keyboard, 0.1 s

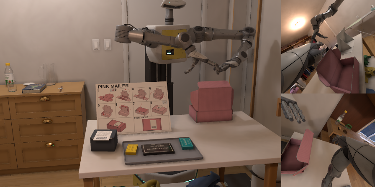R 346 326 1669, 0 100 1, 95 0 -31, 104, tips 6 -39 115, 25 142 112, 7 143 113, -11 143 108. L 532 397 1887, -34 87 -36, 65 49 58, 40, tips 30 -104 101, 29 -155 104, 4 -165 110, -19 -156 105. Base. Camera 633, -1 25 97, 100 2 0

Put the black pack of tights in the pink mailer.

R> s1 L> x1 B 5 -20 2.2
